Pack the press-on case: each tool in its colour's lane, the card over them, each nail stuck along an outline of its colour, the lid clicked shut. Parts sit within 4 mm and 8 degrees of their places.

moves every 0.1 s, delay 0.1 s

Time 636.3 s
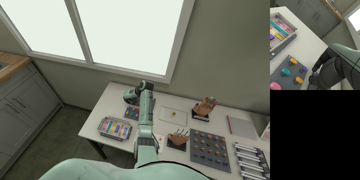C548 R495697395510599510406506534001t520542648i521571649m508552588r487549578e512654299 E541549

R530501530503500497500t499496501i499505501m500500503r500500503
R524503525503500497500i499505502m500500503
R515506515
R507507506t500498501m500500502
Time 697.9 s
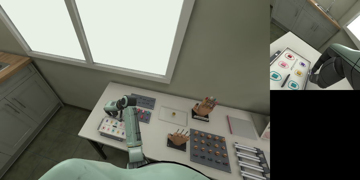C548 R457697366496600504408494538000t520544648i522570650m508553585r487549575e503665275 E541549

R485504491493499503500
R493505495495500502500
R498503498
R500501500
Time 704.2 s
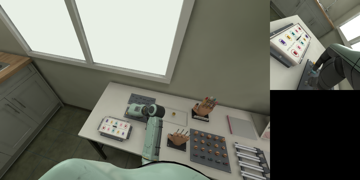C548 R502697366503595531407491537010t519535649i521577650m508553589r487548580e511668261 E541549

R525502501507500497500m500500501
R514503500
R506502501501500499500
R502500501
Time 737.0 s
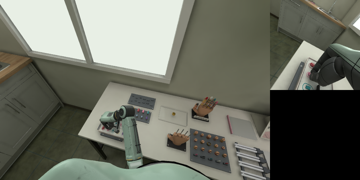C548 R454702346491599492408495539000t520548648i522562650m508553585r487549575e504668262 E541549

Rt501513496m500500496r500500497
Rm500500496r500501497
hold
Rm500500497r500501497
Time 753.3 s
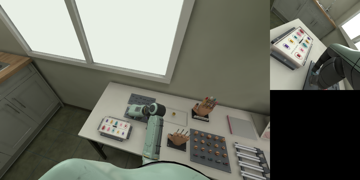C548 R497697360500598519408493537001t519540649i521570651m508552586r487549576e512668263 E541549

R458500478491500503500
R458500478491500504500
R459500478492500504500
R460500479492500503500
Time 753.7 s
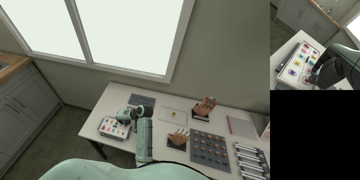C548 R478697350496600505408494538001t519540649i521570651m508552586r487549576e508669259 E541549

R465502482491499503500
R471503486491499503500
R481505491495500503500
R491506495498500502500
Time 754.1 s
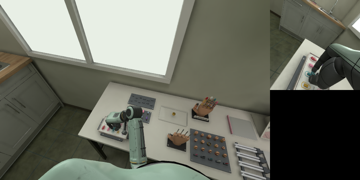C548 R463698342493599493408496538001t519540649i521570651m508552586r487549576e506669258 E541549

R497504498
hold
hold
R500503500
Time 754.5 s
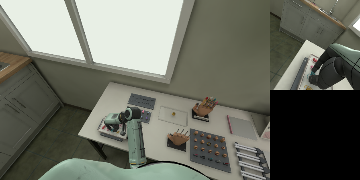C548 R462699342491599492408495538001t519540649i521570651m508552586r487549576e506669257 E541549

R500506500
R500506500
R500504500
R500502500
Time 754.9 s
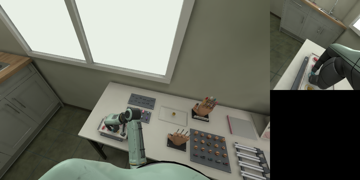C548 R462702342491599492408495538001t519540649i521570651m508552586r487549576e506669256 E541549

Rm500500499r500500499
Rt500501500i500499500
Rt500499500i500501500m500500501r500500501
Rm500500501r500500501
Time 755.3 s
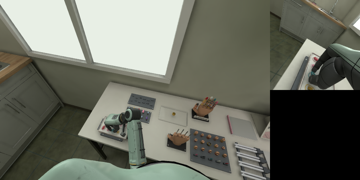C548 R462702342491599492408495538002t519540649i521571651m508552585r487549576e506669256 E541549

Rt500499500i500501500
Rt500499500i500501500
Rt500497500i499503500
Rt500496500i499504500
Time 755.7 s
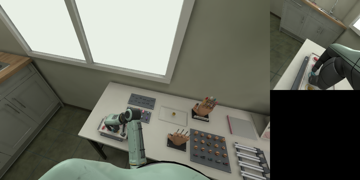C548 R462702341491599492408495538004t519539649i521572651m508552586r487549577e506669256 E541549

Rt500498500i499504500m500500501r500500501
Rm500500502r500499502
Ri500501499m500500502
Rm500500502r500500502
Rt500501500r500500501
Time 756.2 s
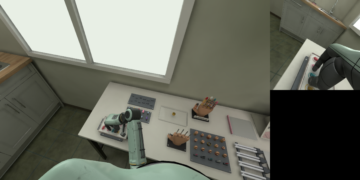C548 R462702342491599492408495538008t519536649i521575650m508553588r487548579e506669256 E541549

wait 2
R500498500
R500495501t500503499i500499500
R501496504499501500500t500506499i500496500
R502498506499502500500t500506500
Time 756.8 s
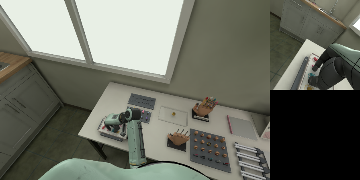C548 R462701342491599492408495538006t519538649i521575650m508553589r487548579e506669258 E541549

R502499505i500496500
R501500502t500503500i500496500
Rt500501500i500499500
Rt501506498i501495498m500500499r500500499
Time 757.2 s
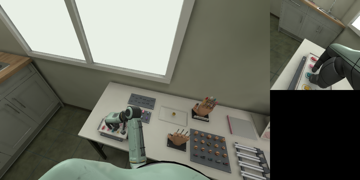C548 R462701343491599491408495540000t519543649i521571650m508553589r487548579e506669258 E541549

Rt500502500i500498500m500500501r500500501
Rt500504500i500497501
Ri500499501r500500501
Rt500503500i501496500
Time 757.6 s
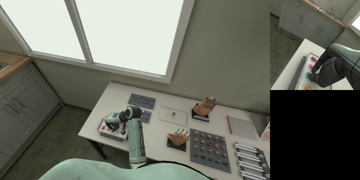C548 R462701343491599492408495540000t520547648i522568650m508552590r487548580e506669258 E541549

Rt500501499
Rt500505498i501493498m500500498r500500498
R500502500t501510497i502489496m500499496r500500496
R500504500t501512496i502488495
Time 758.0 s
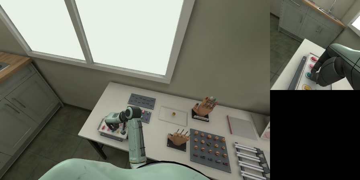C548 R462701343491599492408495540000t520548648i522564650m508553590r487548580e506669258 E541549

R500505500t500504499i500496499m500500496r500500496
R500505500t500501499i500499499m500500496r500500497
R500505500t501506498i501494498m500500496r500500497
R500506499t501511497i502488496m500500496r500500497
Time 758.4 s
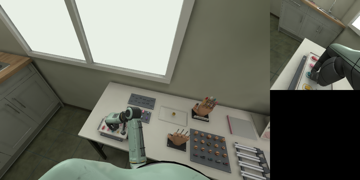C548 R462702344491599492408495540000t519549648i522564650m508552584r487549575e506669258 E541549

Rt501511497m500500496r500501497
Rm500500496r500501497
Rr500501497
Rm500501497r500501497
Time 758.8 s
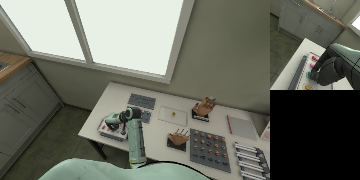C548 R462702344491599492408495540000t519550648i522564650m508552579r487549571e506669258 E541549

R500505500
R500499500500500499500r499501498
R502493500502500499500m500501499r499501499
R511489506505500498500t501505498i501494497m500500502r500500502
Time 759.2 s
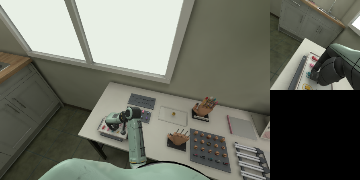C548 R462701344491599492408495540000t519550648i522563650m508553576r487550568e506669258 E541549

R522487513508500497500t501495500i500504500m500500507r500499506
R532491519510500497500t500488500i498511500m500497510r500499509
R540496524510500497500t500488501i498511501m499499511r500500508
R543500527509500497500m500500503r500499506
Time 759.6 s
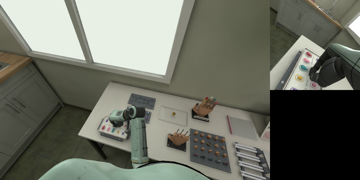C548 R471697349495600503408494539000t520546648i522567650m508552583r486550573e507669259 E541549

R543500528510500497500m500500503r500499504
R542500527510500497500i500501500m500501502
R542500526510500496500
R543501526510500496500
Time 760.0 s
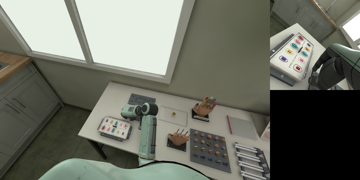C548 R491697362499598518408492538007t519537649i521575651m508552589r486549580e510668263 E541549

R542501526510500496500
R537501523510500496500
R530501518509500497500
R520501512507500498500
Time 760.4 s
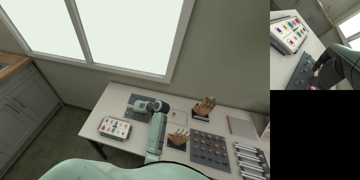C548 R509697373503594533407491536008t519537649i521575650m508553590r486549580e514667268 E541549

R512502507504501498500
R505501504
hold
hold
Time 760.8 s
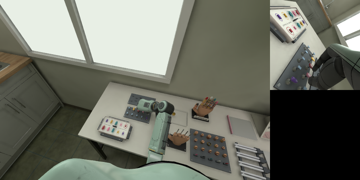C548 R516698378506592539407490536008t519537649i521575650m508553590r486549580e516666270 E541549

hold
hold
R500505500500499500500
R500510500
R500511501
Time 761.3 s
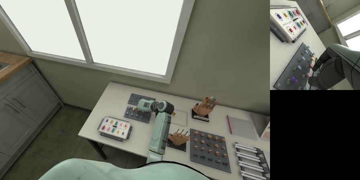C548 R516698378506592539407491536008t519537649i521575650m508553590r486549580e516666270 E541549

R500509500
R500506499
R500504500
hold
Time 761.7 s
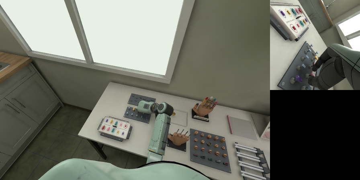C548 R516702378506592539407491536008t519537649i521575650m508553590r486549580e516666269 E541549

R500501500
Rt500503500i500497500
Rt500506500i500494500
Rt500506500i501494500
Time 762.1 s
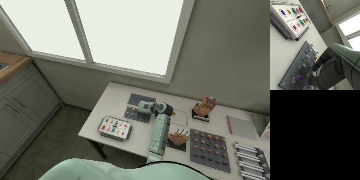C548 R516703378506592539407491536006t519538649i521574651m508553590r486549580e516666269 E541549

Rt500506500i501493500
Rt500501499i500497499
Rt501503499i501495499m500500498r500500499
Ri501496498m500500497r500500497
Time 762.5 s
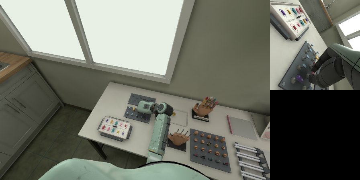C548 R516703378506592539407491536001t519542649i521570651m508553590r486549580e516666269 E541549

Rm500500496
Rt500503499r500500497
hold
hold
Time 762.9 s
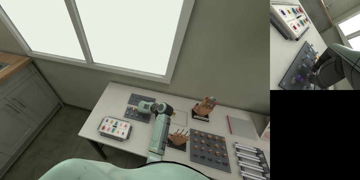C548 R516703378506592539407491536001t520541649i522570650m508553586r486549577e516666269 E541549

R500499500
hold
R500498500
R500497500
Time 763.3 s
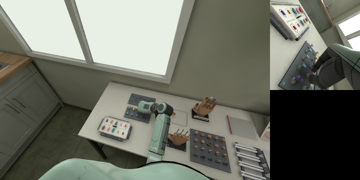C548 R516703378506592539407491536001t519541649i522570650m508553586r486549576e516666269 E541549

R500496500
R499495500
R498492499499500501500
R496490498497500501500
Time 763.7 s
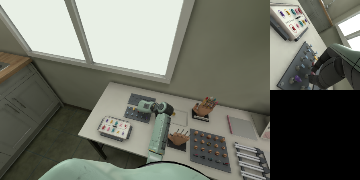C548 R516701378506592539407491536001t519541649i522570650m508553586r486549576e516666269 E541549

R487490492493500502500
R476492486490499503500
R468496481489499503500
R463498478488500503500
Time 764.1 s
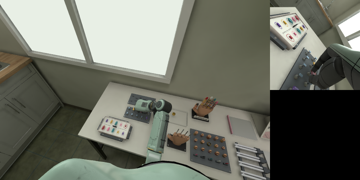C548 R509697374503595530407491536001t519541649i522570650m508553586r486549576e515666270 E541549

R461499476488500503500
R461500476489500504500
R462500477489500504500
R463500477488499504500
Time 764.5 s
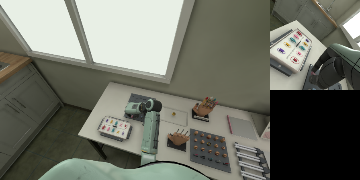C548 R492697363498599513408493538001t519541649i522570650m508553586r486549576e511667267 E541549

R467501480488499504500
R473503484489500504500
R483505490492500503500
R492506495495500502500t501504499m500500499r500500499
